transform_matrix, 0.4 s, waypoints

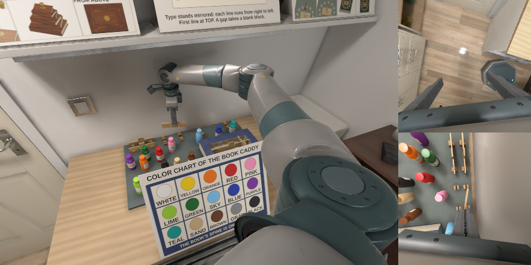R 700 -469 137, 7 -3 -100, 78 -62 7, 3. L 436 546 332, 0 0 -100, 0 -100 0, 128. Base. Head -45 42. Camera 114 -58 696, 52 -53 -67, -71 -71 0
right matrix: 0.618 0.783 0.068 0.700 0.786 -0.617 -0.034 -0.469 0.016 0.075 -0.997 0.137; gripper: 0.003
left matrix: 1.000 0.000 -0.002 0.436 0.000 -1.000 -0.002 0.546 -0.002 0.002 -1.000 0.332; gripper: 0.128
base: 0.000 0.000 0.000
head: -0.786 0.732

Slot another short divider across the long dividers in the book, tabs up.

right matrix: 0.918 0.396 -0.002 0.586 0.396 -0.918 0.003 -0.524 0.000 -0.004 -1.000 0.170; gripper: 0.000
left matrix: 1.000 0.000 -0.002 0.436 0.000 -1.000 -0.001 0.545 -0.002 0.001 -1.000 0.332
